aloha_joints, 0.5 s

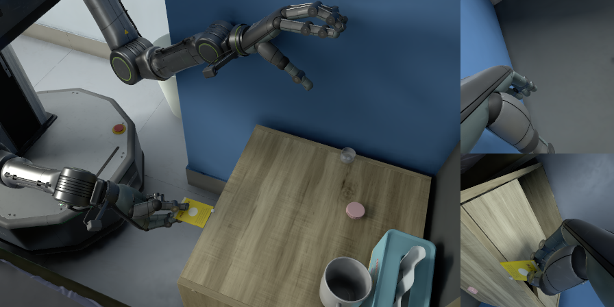R joints -2 -6 112 22 -64 143, 603 -146 -8, 86 51 -1, 2 -5 -100, 0, tips 18 43 148, 28 60 149, 8 60 149, -12 49 70, -26 48 64. L joints 32 -10 97 -13 -12 6, 816 65 350, 97 -16 -20, -21 0 -98, 114, tips 18 13 147, 25 -124 148, 5 -125 149, -15 -125 145, -33 -123 122. Torso joints 421. Camera 898 -552 842, -24 56 -79, 92 38 0
[0.560, -0.180, 1.701, -0.222, -0.217, 0.110, 1.00, 0.018, 0.013, 0.147, 0.025, -0.124, 0.148, 0.005, -0.125, 0.149, -0.015, -0.125, 0.145, -0.033, -0.123, 0.122, -0.042, -0.102, 1.951, 0.377, -1.114, 2.490, 0.00, 0.018, 0.043, 0.148, 0.028, 0.060, 0.149, 0.008, 0.060, 0.149, -0.012, 0.049, 0.070, -0.026, 0.048, 0.064, 0.421]

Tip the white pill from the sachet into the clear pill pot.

[0.560, -0.180, 1.701, -0.223, -0.217, 0.111, 1.00, 0.018, 0.013, 0.147, 0.025, -0.124, 0.148, 0.005, -0.124, 0.149, -0.015, -0.125, 0.145, -0.033, -0.123, 0.122, -0.049, -0.104, 1.949, 0.381, -1.105, 2.482, 0.00, 0.019, 0.048, 0.147, 0.027, 0.057, 0.148, 0.007, 0.057, 0.147, -0.012, 0.049, 0.071, -0.025, 0.048, 0.064, 0.421]
